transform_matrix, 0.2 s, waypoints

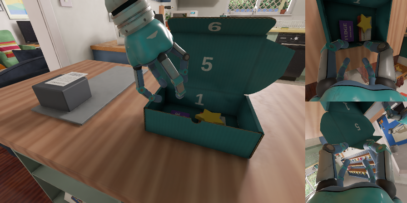R 497 -138 1099, 50 76 -41, 2 46 89, 53, tips 0 -33 123, 32 0 123, 0 33 123, -32 0 123. L 418 87 980, 25 -40 -88, 63 -62 46, 52, tips 0 33 123, 32 0 123, 0 -32 123, -32 0 123. Base. Head 20 31. Camera 160 31 1105, 80 29 -52, 34 -94 0
right matrix: -0.866 0.024 0.500 0.497 0.453 0.464 0.761 -0.138 -0.214 0.885 -0.413 1.099; gripper: 0.053; thumb: 0.000 -0.033 0.123; index: 0.032 0.000 0.123; middle: 0.000 0.033 0.123; ring: -0.032 0.000 0.123
left matrix: 0.733 0.634 0.246 0.418 0.672 -0.621 -0.403 0.087 -0.102 0.461 -0.882 0.980; gripper: 0.052; thumb: 0.000 0.033 0.123; index: 0.032 0.000 0.123; middle: 0.000 -0.032 0.123; ring: -0.032 0.000 0.123
base: 0.000 0.000 0.000
head: 0.351 0.548

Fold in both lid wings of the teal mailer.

right matrix: -0.873 0.349 0.339 0.525 0.480 0.499 0.721 -0.175 0.083 0.793 -0.604 1.082; index: 0.034 0.000 0.123; middle: 0.000 0.033 0.124; ring: -0.034 0.000 0.122
left matrix: 0.738 0.647 0.193 0.434 0.654 -0.616 -0.439 0.146 -0.165 0.450 -0.877 0.994; index: 0.033 0.000 0.123
